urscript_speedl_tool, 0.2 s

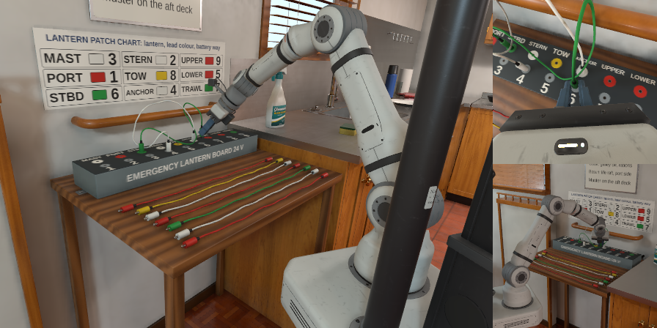R -130 277 1096, -61 77 17, 27 0 96, 13. Base. Camera 392, 2 33 94, 100 -6 0

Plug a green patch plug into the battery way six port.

speedl(in_tool([-0.016, 0.002, 0.020, 0.00, 0.00, 0.00]), a=5)
rq_move(241)
set_base([0.000, 0.000, 0.00])
